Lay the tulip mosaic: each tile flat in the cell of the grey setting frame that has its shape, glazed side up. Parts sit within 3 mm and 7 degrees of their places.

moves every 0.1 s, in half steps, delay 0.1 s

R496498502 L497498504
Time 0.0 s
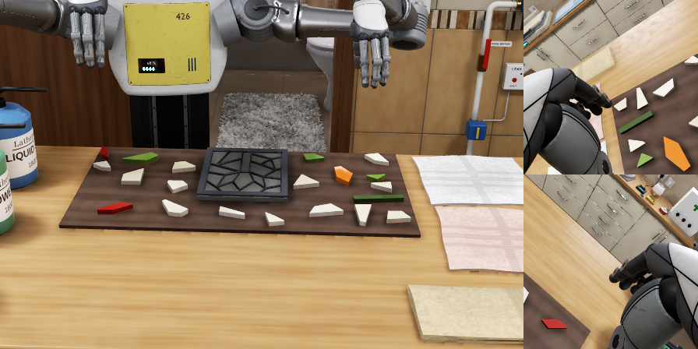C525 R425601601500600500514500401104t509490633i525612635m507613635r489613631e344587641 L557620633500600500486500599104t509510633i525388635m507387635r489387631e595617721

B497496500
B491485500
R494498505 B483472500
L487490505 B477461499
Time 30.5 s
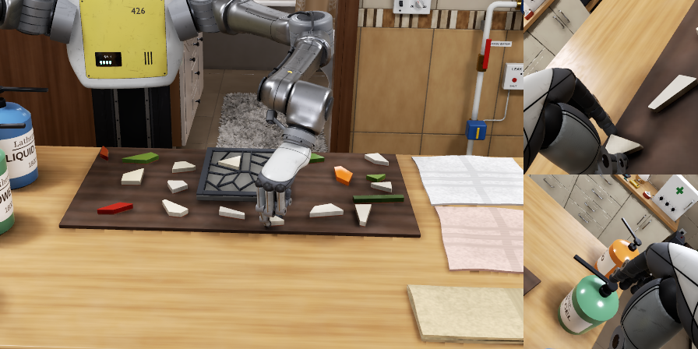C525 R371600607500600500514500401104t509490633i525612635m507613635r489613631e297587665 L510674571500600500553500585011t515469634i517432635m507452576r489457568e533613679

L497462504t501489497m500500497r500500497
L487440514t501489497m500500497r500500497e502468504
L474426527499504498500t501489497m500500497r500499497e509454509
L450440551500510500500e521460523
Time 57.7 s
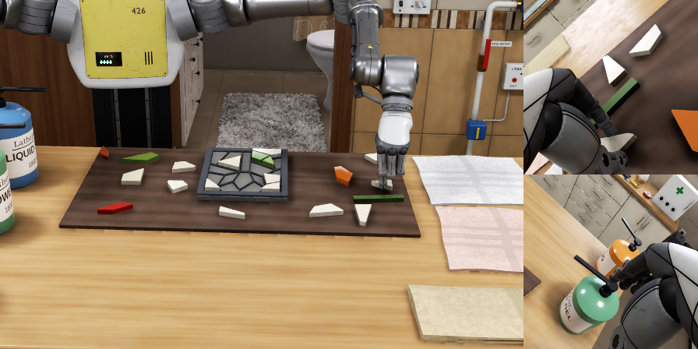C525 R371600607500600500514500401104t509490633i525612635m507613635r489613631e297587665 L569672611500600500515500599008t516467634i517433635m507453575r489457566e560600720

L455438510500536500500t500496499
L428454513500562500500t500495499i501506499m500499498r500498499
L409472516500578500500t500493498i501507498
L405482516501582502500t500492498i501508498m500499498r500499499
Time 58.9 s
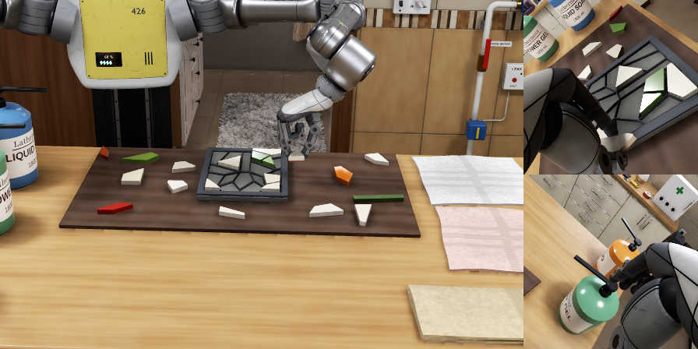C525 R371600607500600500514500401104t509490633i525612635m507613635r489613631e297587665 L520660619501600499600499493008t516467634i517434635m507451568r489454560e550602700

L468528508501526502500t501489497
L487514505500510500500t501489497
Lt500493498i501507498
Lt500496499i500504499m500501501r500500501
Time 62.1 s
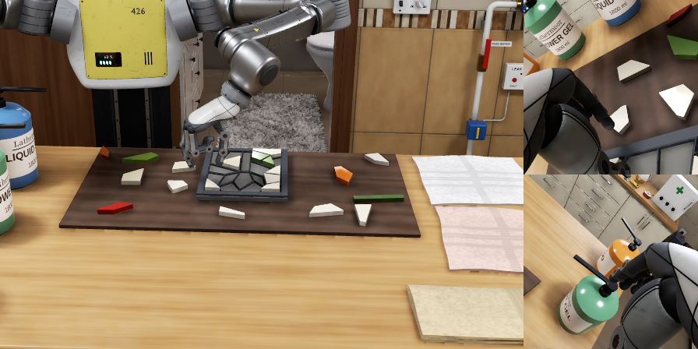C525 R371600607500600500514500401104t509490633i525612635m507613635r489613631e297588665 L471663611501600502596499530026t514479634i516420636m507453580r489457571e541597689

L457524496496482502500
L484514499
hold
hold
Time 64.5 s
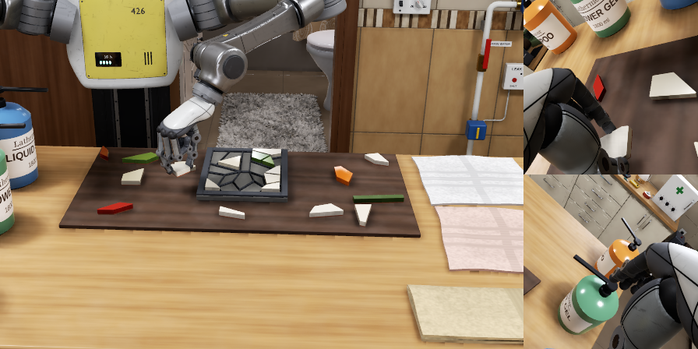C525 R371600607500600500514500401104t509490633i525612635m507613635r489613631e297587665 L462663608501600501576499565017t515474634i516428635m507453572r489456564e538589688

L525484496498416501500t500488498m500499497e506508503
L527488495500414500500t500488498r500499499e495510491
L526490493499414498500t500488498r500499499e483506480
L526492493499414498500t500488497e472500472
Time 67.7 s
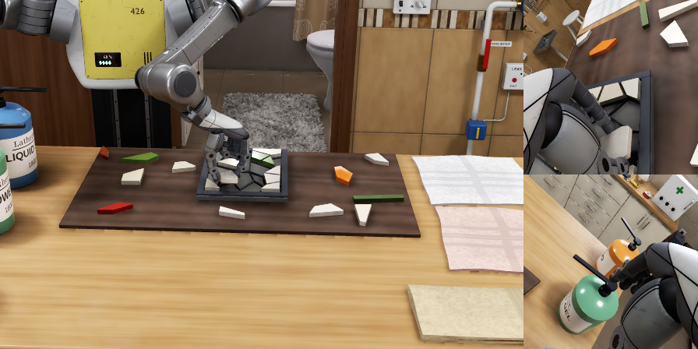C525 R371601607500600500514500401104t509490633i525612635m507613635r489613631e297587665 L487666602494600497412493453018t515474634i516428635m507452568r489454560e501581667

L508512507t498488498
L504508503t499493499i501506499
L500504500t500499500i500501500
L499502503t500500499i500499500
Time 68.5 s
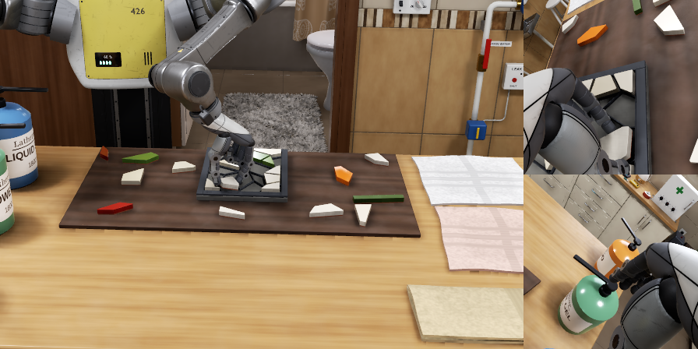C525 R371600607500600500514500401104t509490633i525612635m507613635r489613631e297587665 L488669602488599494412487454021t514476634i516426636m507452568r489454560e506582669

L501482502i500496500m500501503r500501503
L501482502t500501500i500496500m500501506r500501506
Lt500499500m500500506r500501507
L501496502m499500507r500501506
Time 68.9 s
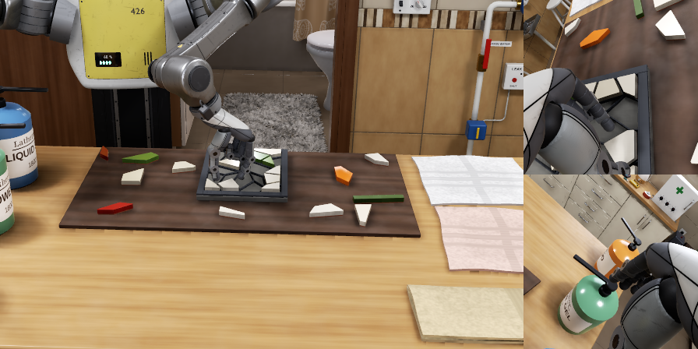C525 R371600607500600500514500401104t509490633i525612635m507613635r489613631e297587665 L488666602488599494412487454025t514478634i516421636m507453572r489455564e506580669

Lm499500506r500501505
Lm500500502
L507494501m500500502r500501502
L522484495500506500500m500500502
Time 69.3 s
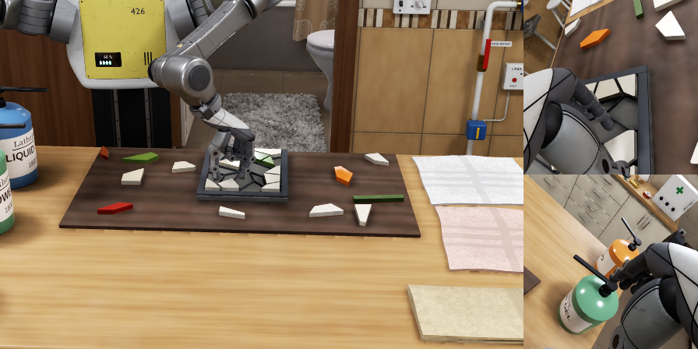C525 R371600607500600500514500401104t509490633i525612635m507613635r489613631e297587665 L488666602488599494412487454024t514477634i516420636m507453578r489456570e506580669

L547478486501512497500t500497500i500504500
L580482476500520496500i501505499
L602490467502526495500t500499500i500502500e526516507
L610494465502530495500i500502500e522516502
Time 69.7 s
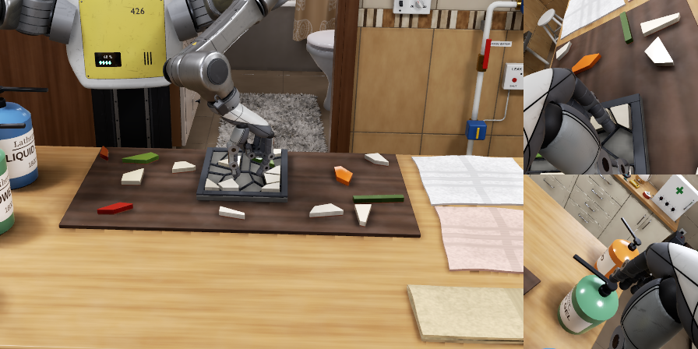C525 R371600607500600500514500401104t509490633i525612635m507613635r489613631e297587665 L501662598489599496407489464020t514475634i517424635m507453580r489457571e509580671

L610496465501530493500t500496499i500505499m500500499r500500499
L608496465498528492500t500499500i500501500m500500501r500499500
L608498465498528492500m500500501r500500501
L608502465498530492500r500500501
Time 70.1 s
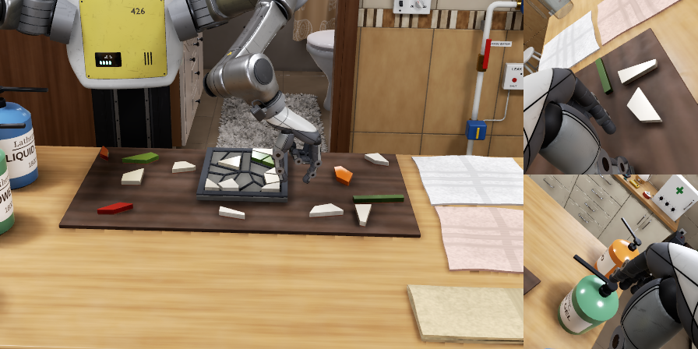C525 R371600607500600500514500401104t509490633i525612635m507613635r489613631e297587665 L525662590493600500401493485018t515474634i517426635m507453580r489456571e515584673

L607506464498530492500e514536497
L607508464496528493500e511540494
L592512469496526493500e508544494
L567522481497518495500
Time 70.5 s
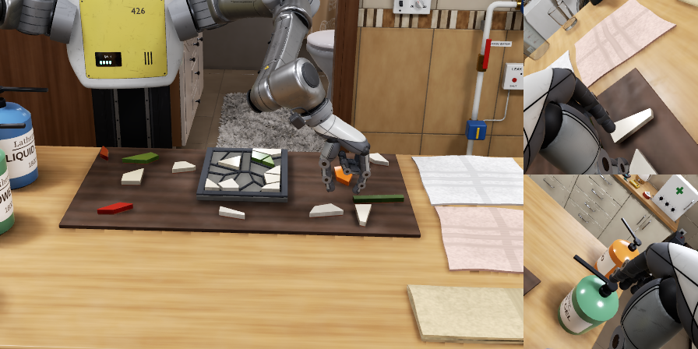C525 R371600607500600500514500401104t509490633i525612635m507613635r489613631e297587665 L548663582498600501400498507019t514474634i516424636m507453580r489457572e520591673

L537522489496510497500
L514512497496504497500
hold
hold
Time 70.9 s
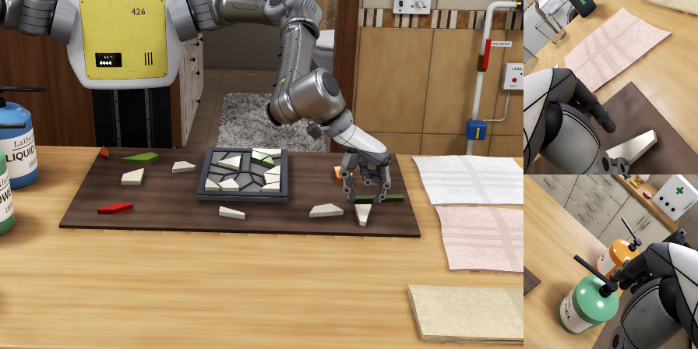C525 R371600607500600500514500401104t509490633i525612635m507613635r489613631e297588665 L555667580500600501401500513019t514474634i516424636m507453580r489457572e521597672

hold
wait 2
L497498504
hold
hold
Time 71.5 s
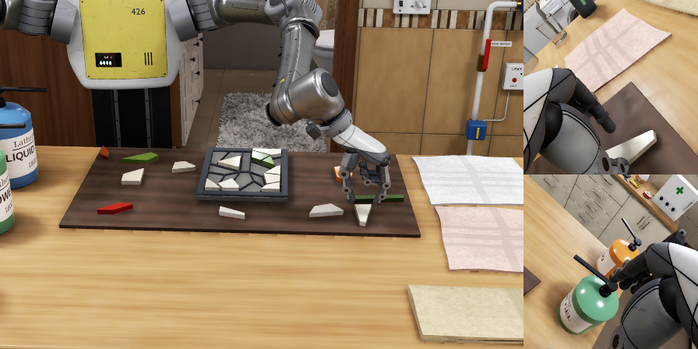C525 R371600607500600500514500401104t509490633i525612635m507613635r489613631e297588665 L555667580500600500401500513019t514474634i516424636m507453580r489457572e521596672

hold
L499516503500498500500
L500534504500494500500
L500534504
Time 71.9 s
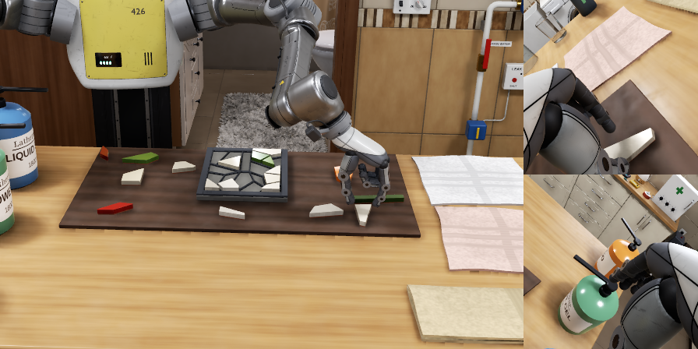C525 R371600607500600500514500401104t509490633i525612635m507613635r489613631e297588665 L555670580500600500401500512019t514474634i516424636m507453580r489457572e521597672

L499524503t501498500i500503500
Lt501495500i500506500
Li500506500
Lt501496500i500506499
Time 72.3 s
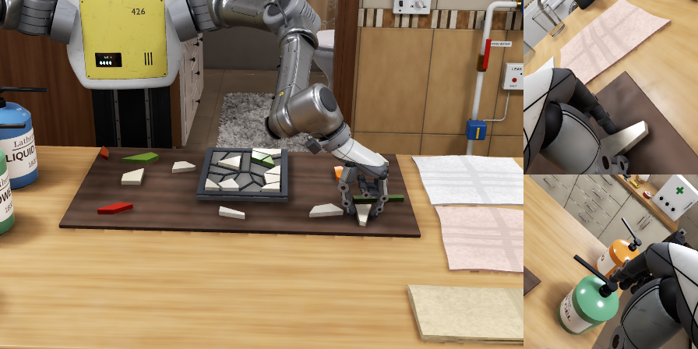C525 R371600607500600500514500401104t509490633i525612635m507613635r489613631e297588665 L555674580500600500401500511014t515471634i517428636m507453580r489457572e520601671

Lt501496500i500505499
Li500501500
Li500504499m500500499r500500499
Lt500494498i501509498m500500497r500500497
Lt500491497i501511497m500500496r500500497
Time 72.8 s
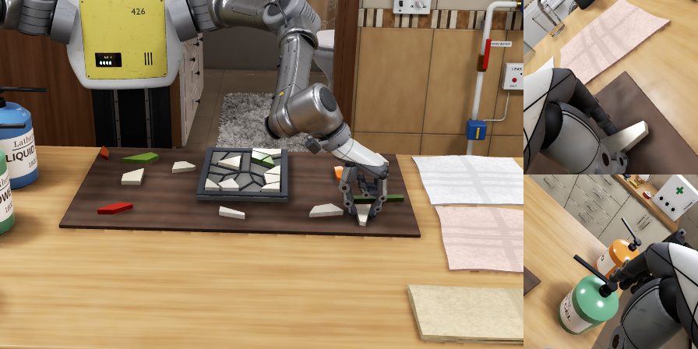C525 R371600607500600500514500401104t509490633i525612635m507613635r489613631e297588665 L555674580500600500401500511010t515469634i516431636m507453580r489457571e520601671

L500482504t501491497m500500496r500500497
L497464506t501489497i502510497m500500497r500500497
L485446515t501489497i502511497m500500497r500500497
L467440531t501489498m500500497r500500497e511444521
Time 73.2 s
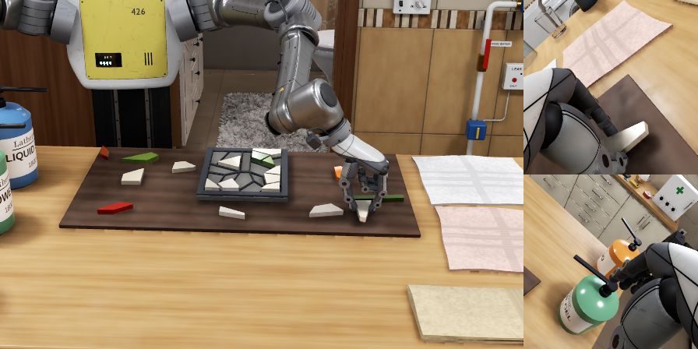C525 R371600607500600500514500401104t509490633i525612635m507613635r489613631e297588665 L555671580500600500401500511009t515468634i517433635m507453575r489457567e521599672

L437446556500502500500t500489498m500500497r500499497e524426537
L410464579t500489497m500500497r500499497e529426546
L398478590501502502500t501488497m500500497r500499497e522438542
L396484591t501489497m500500497e514450535
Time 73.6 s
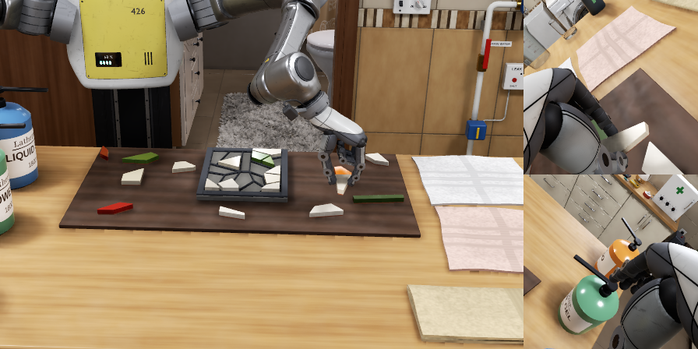C525 R371600607500600500514500401104t509490633i525612635m507613635r489613631e297587665 L542661590501600499401501512009t515468634i517433635m507453572r489456563e527583681

L396490591504504503500t500489497m500499498r500499498e507460526
L395494589t500489497m500499498e499466519
L395500589504502503500t500489497m500499499r500498499e492472511
L396502591503502501500t501489497e486476503
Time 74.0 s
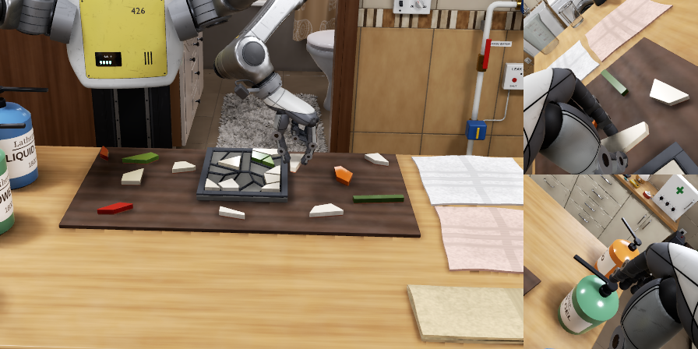C525 R371600607500600500514500401104t509490633i525612635m507613635r489613631e297587665 L519658609501600499401501514009t515468634i517433635m507452568r489455561e530572689

L398504590503502501500t501489497e479478495
L396506591504502503500t501489497e471480488
L395510589504502503500t501489497
L398514585503502501500t501489497
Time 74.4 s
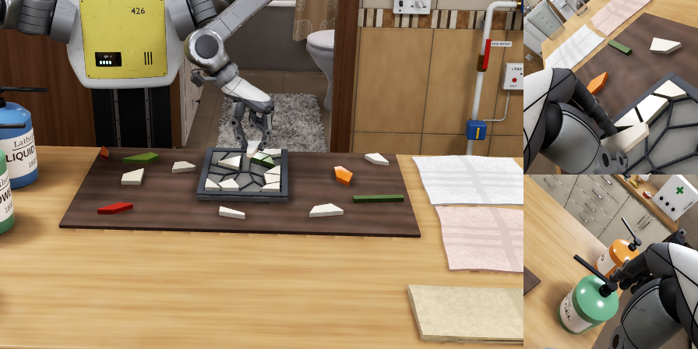C525 R371600607500600500514500401104t509490633i525612635m507613635r489613631e297587665 L497659628501600498401501516010t516468634i517432635m507452568r489453560e526567689

L424522567503502501500
L454528542
L480522522
hold
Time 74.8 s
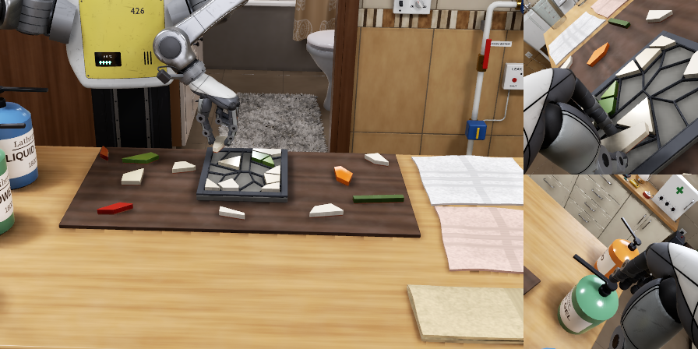C525 R371600607500600500514500401104t509490633i525612635m507613635r489613631e297587665 L480664642501600499402501518010t516468634i517432635m507452568r489453560e519566683

hold
L501498502503500501500
hold
hold
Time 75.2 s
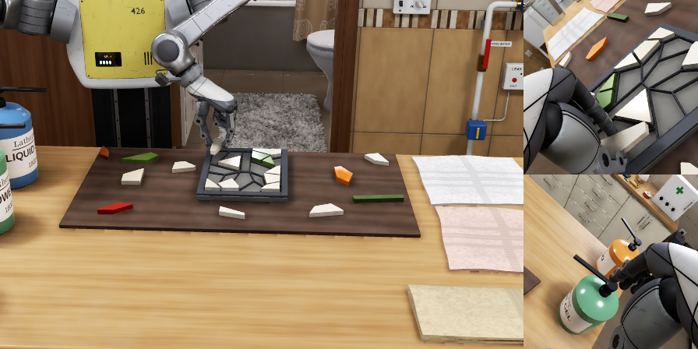C525 R371600607500600500514500401104t509490633i525612635m507613635r489613631e297587665 L480665642500600500402500518010t516468634i517432635m507452568r489453560e519567683

hold
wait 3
L503498501
hold
L502498504
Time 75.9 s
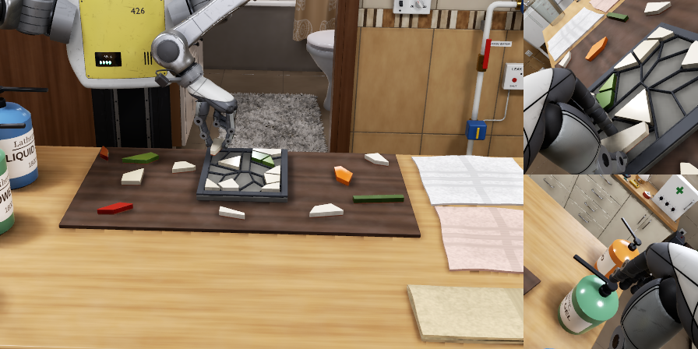C525 R371600607500600500514500401104t509490633i525612635m507613635r489613631e297587665 L480665642500600501402500518010t516468634i517432635m507452568r489453560e519567683

hold
L501504502
L501516502498498501500
L501520502
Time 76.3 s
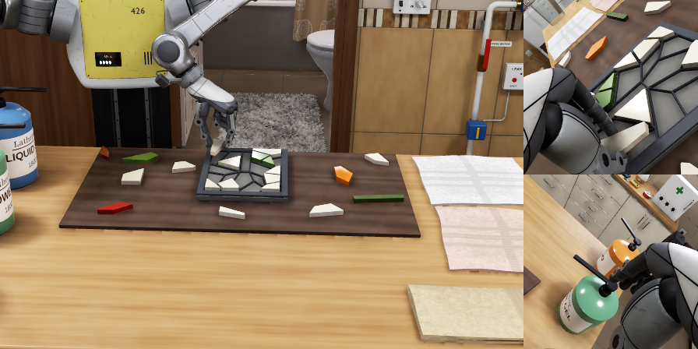C525 R371600607500600500514500401104t509490633i525612635m507613635r489613631e297587665 L480666642500600500402500517010t516468634i517432635m507452568r489453560e519567683

L501516502
L502510504t501494499i501506499
L502506504t500501500i500501500
Li500499500
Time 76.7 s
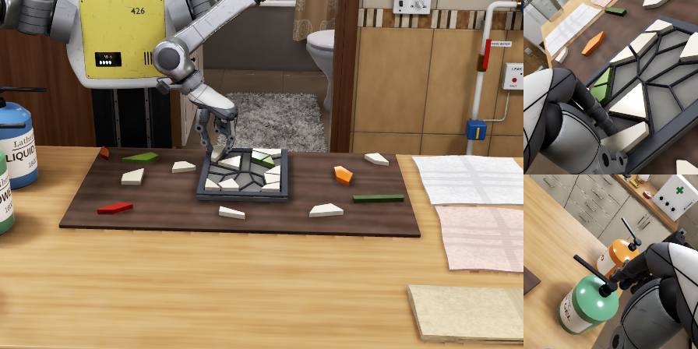C525 R371600607500600500514500401104t509490633i525612635m507613635r489613631e297587665 L480669642500600500401500517010t515468634i517432636m507452568r489453560e519569682

hold
Lt500501500
L499496503i500499500
L499490503t500504500i500496500
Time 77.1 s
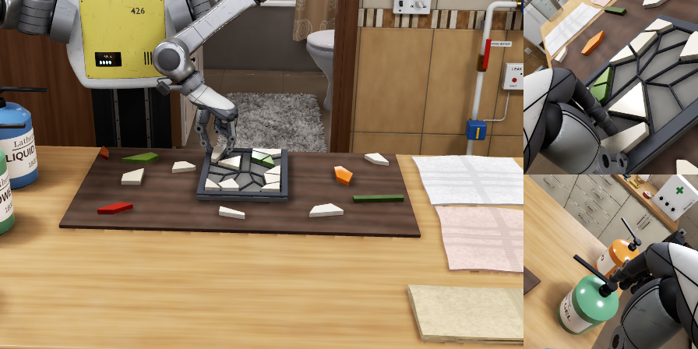C525 R371600607500600500514500401104t509490633i525612635m507613635r489613631e297587665 L480670642500600500401500517013t515470634i517431636m507452568r489453560e519570681

L501482502t500503500m500501503r500501503e494486505
L501482502t500501500m500501507r500503506e494486505
Li499499500m500502508r500503507e496496500
L501496502m500500507r500502507
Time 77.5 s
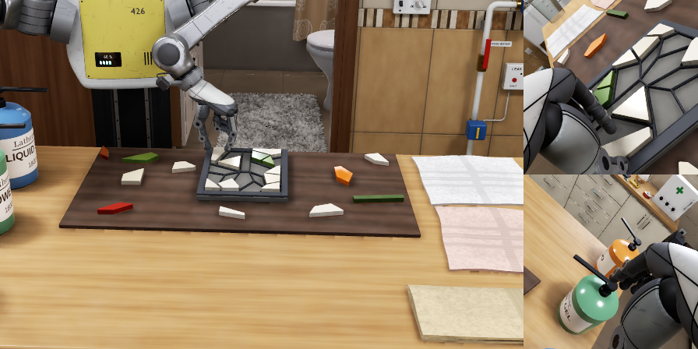C525 R371600607500600500514500401104t509490633i525612635m507613635r489613631e297588665 L480667642500600500401500517016t515473634i517427636m507453573r489455565e518567683

Lm499500505
Lr500500503
L493490504500504500500m500500502
L480476504500510500500
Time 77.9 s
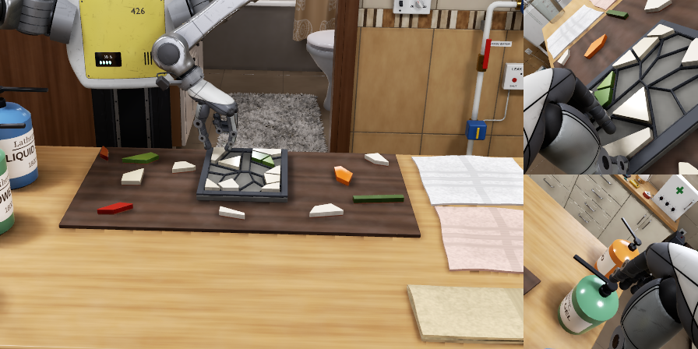C525 R371600607500600500514500401104t509490633i525612635m507613635r489613631e297587665 L480667642500600500401500517016t515472634i516426636m506454579r489457571e518567683

L453472505500524500500t500503500i500498500
L421480505500540500500t499506500i500494500
L399490506500550500500t499506500
L395496506500552500500
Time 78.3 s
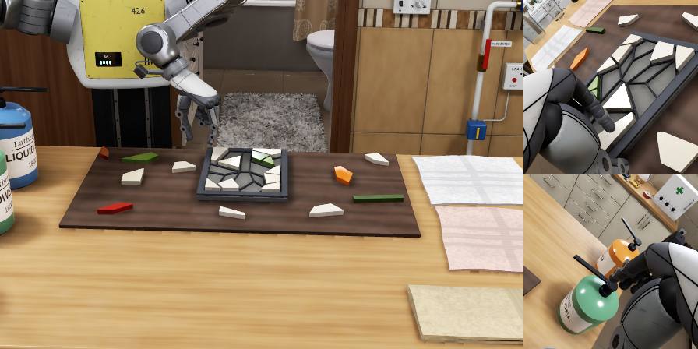C525 R371600607500600500514500401104t509490633i525612635m507613635r489613631e297587665 L467662642500600500408500538022t514476634i516422636m507453580r489457571e513564681

L395500506500554500500e442502472
L395504506499554503500t500501500e440506473
L411514506499546503500
L439526505499532503500
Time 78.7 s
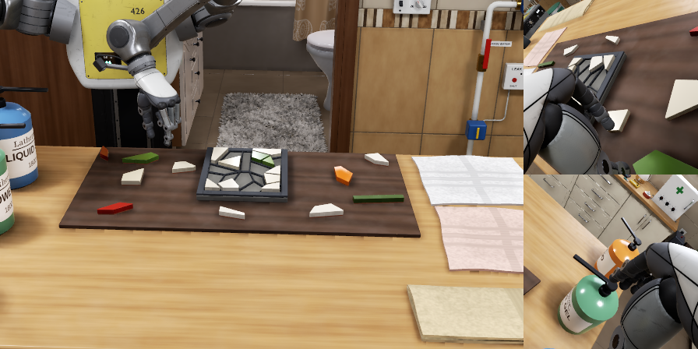C525 R371600607500600500514500401104t509490633i525612635m507613635r489613631e297588665 L444663643501600500430500571026t514479634i516420636m507453580r489457571e500564675

L470526502499518503500
L490514503
hold
hold
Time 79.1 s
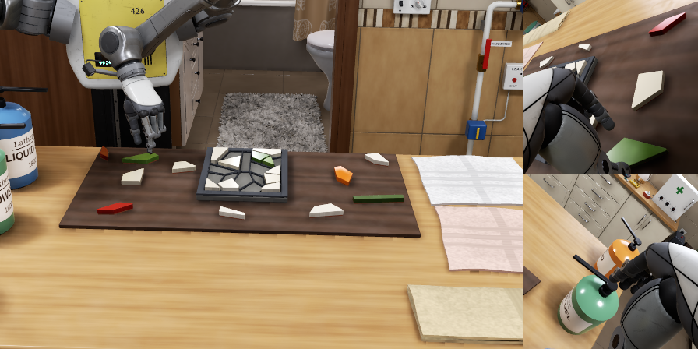C525 R371600607500600500514500401104t509490633i525612635m507613635r489613631e297587665 L438667643500600500438500579026t514479634i516420636m507453580r489457571e495568671

hold
L503518501500496500500
L502534499500494500500
L502534499500496500500
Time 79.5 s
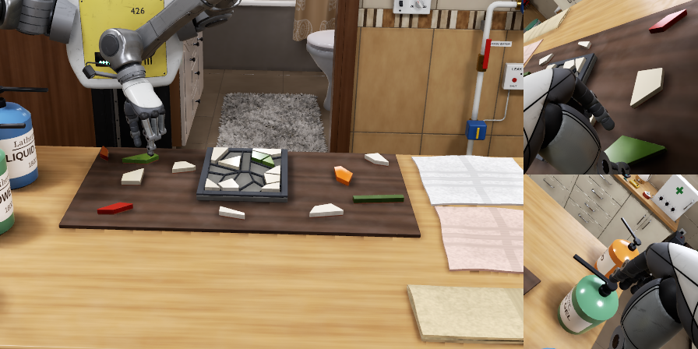C525 R371600607500600500514500401104t509490633i525612635m507613635r489613631e297587665 L438670643500600500437500577026t514479634i516420636m507453580r489457571e495569670

L503524501500498500500t500498500i500504500
L502512504t501495500i500507500
Lt501495500i500507499
Lt501495500
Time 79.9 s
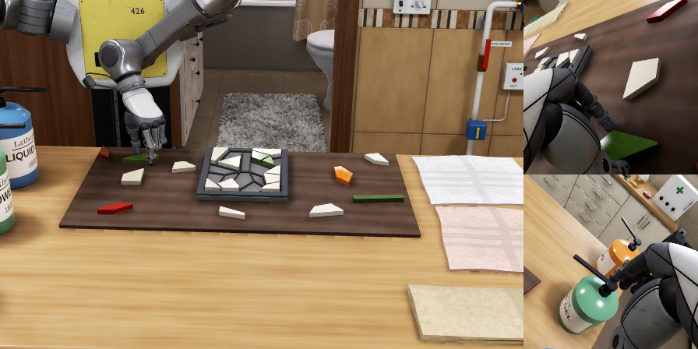C525 R371600607500600500514500401104t509490633i525612635m507613635r489613631e297587665 L438674643500600500436500577020t514476634i516425636m507453580r489457571e494573668

Lt500501500
Lt500496499i500506499
Lt500491498i501510498m500500497r500500497
Lt501488497i502512497
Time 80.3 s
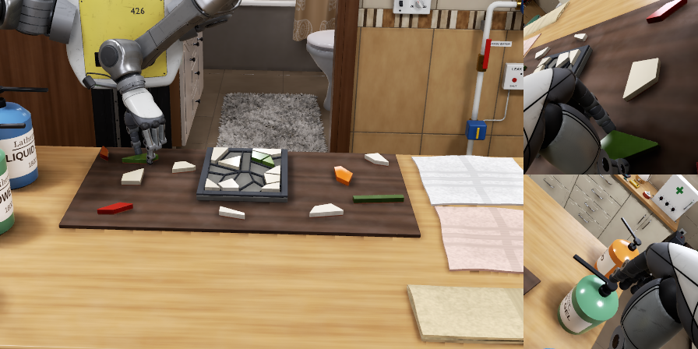C525 R371600607500600500514500401104t509490633i525612635m507613635r489613631e297587665 L437674643500600500436500577018t514475634i516427635m507453580r489457571e494573668

L502496504t501488498m500500496r500500497
L502482504t501488498m500500497r500500497
L504464503t501489498m500500497r500500497
L519442501500492500500t501488498m500500497r500500497e519456528
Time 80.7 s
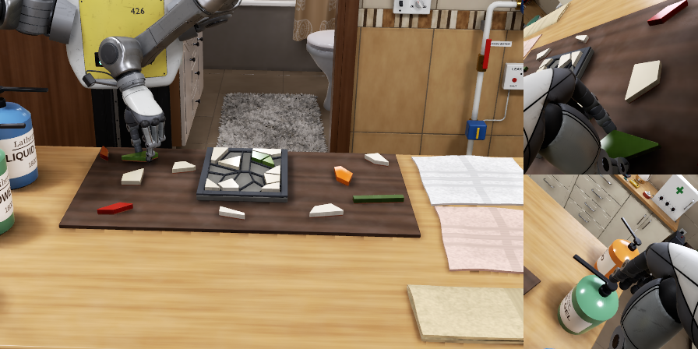C525 R371600607500600500514500401104t509490633i525612635m507613635r489613631e297587665 L438672643500600500436500577017t515474634i517428635m507453575r489456566e494572668

L543428500500484500500t501488498m500500497r500499497e535448540
L579440499500470500500t501488498m500500497r500499497e557460544
L614466498500456500500t501489497m500500497r500499497e572480541
L630486497500450500500t501489497m500499497r500499498e578494540
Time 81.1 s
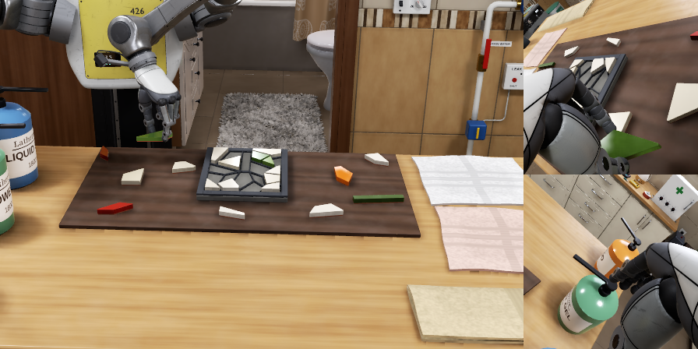C525 R371600607500600500514500401104t509490633i525612635m507613635r489613631e297587665 L453659643499600500421500561017t515474634i517428635m507453570r489455562e506562679

L632496498500448500500t501489497e572504539
L631504499501450497500t501489498m500499498r500498499e569512536
L623512498501452497500t501489498i501511498m500499499e561518531
L594526498501462497500t501489498e541524514
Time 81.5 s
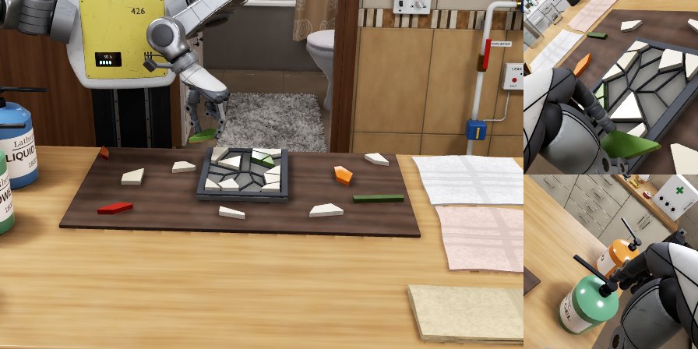C525 R371600607500600500514500401104t509490633i525612635m507613635r489613631e297588665 L478659642499600500405499533018t515474634i517428635m507452568r489454560e519563686

L561534500501476497500t501488498e522526500
L530524500499488498500t501489498
hold
L500500504499500498500
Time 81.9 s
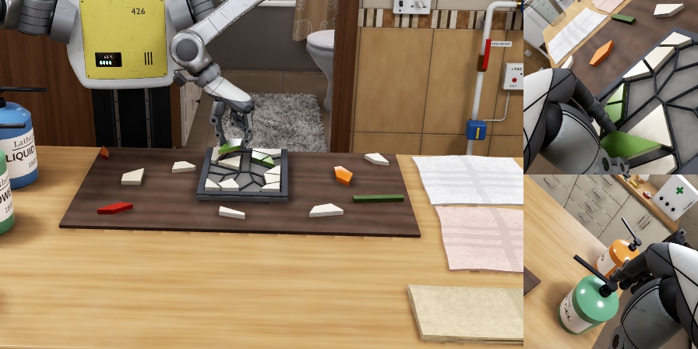C525 R371600607500600500514500401104t509490633i525612635m507613635r489613631e297588665 L489665642499600500401499517018t515474634i516428636m507452568r489453560e526567689

hold
L501498502
hold
L503504501502500508500
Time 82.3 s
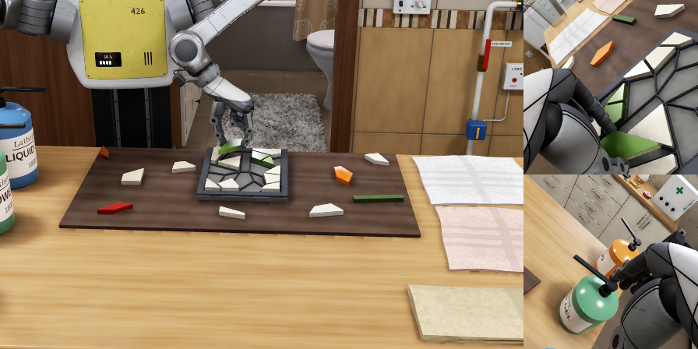C525 R371600607500600500514500401104t509490633i525612635m507613635r489613631e297588665 L489665642500600500402500517018t515474634i516428636m507452568r489453560e525567688

L507512501505498522500t501489498
L510516502507498526500t501489498
L507514501t501489497
L503508501500500504500t500494499i500506499
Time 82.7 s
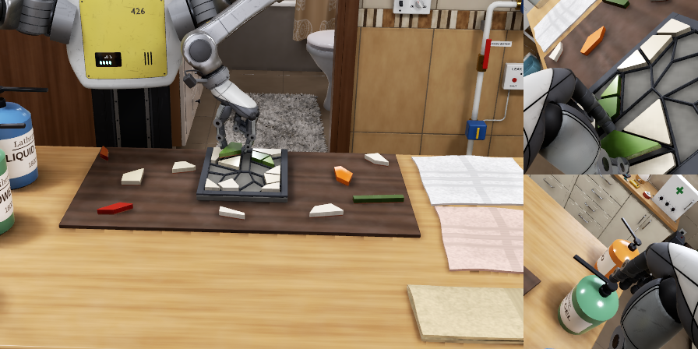C525 R371600607500600500514500401104t509490633i525612635m507613635r489613631e297588665 L490668642487599503402486516018t515474634i516428636m507452568r489453560e531570692

L499504503t500500501i500500501
Lt500501500i500499500
hold
L501498502t500501499i500500499
